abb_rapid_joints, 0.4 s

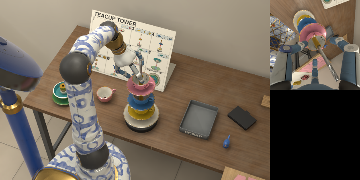R joints -48 13 -41 110 -16 57 87, 477 -3 321, 13 -36 -93, 32 -87 38, 76, tips 0 -31 147, 46 27 147, -46 26 147. Torso joints 537. Camera -632 -431 1686, 59 23 -78, 34 -94 -2
MoveAbsJ [-48.3,12.7,-40.6,109.6,-16.2,57.4,87.0], vmax, fine, tool0;
g_MoveTo 76.2;
Set_thumb [0.0,-31.5,147.3];
Set_index [46.4,27.1,146.9];
Set_middle [-46.0,26.4,146.8];
Set_torso [536.5];

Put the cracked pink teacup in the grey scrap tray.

g_MoveTo 83.5;
Set_thumb [0.0,-26.2,146.2];
Set_index [52.7,30.8,146.7];
Set_middle [-53.4,30.6,146.7];
